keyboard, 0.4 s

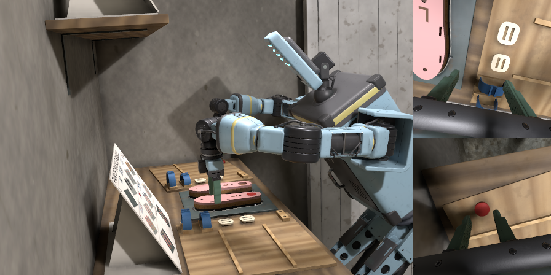R 37 491 2150, 0 100 0, 22 0 -97, 41. L -3 464 1424, 0 100 0, 16 0 -99, 82. Base. Camera 559, -1 19 98, 100 6 0

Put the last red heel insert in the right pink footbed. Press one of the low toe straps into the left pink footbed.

L> a30 f9 s36
